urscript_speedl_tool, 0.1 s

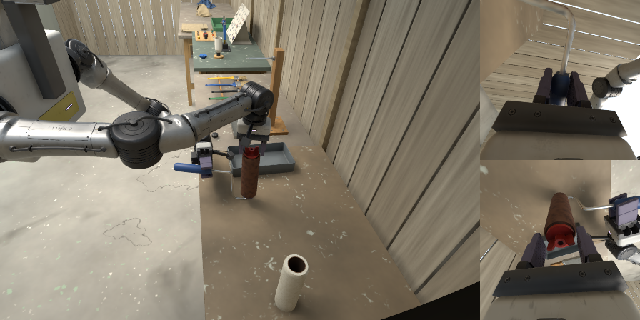R 60 513 702, 1 100 2, -100 0 8, 54. L -87 627 721, 19 0 -98, 0 -100 0, 28. Base. Camera 753, 3 62 78, 100 -4 0

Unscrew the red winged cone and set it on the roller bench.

speedl(in_tool([0.001, 0.000, 0.000, 0.03, -0.07, 1.82]), a=5) # right
rq_move(108) # right
speedl(in_tool([0.000, 0.000, 0.000, 0.00, 0.00, 0.00]), a=5) # left
rq_move(253) # left
set_base([0.000, 0.000, 0.00])
